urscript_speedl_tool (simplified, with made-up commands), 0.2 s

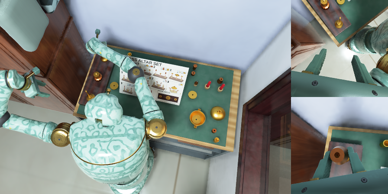R -325 1239 812, -6 85 53, 99 0 11, 36. L -535 1034 426, 28 95 15, 45 1 -89, 58. Base. Camera 1444, -2 94 35, 100 2 0

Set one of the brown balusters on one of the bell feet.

right: speedl(in_tool([-0.018, 0.002, 0.034, 0.00, 0.00, 0.00]), a=5)
right: rq_move(195)
left: speedl(in_tool([0.000, 0.000, 0.000, 0.00, 0.00, 0.00]), a=5)
left: rq_move(121)
set_base([0.000, 0.000, 0.00])
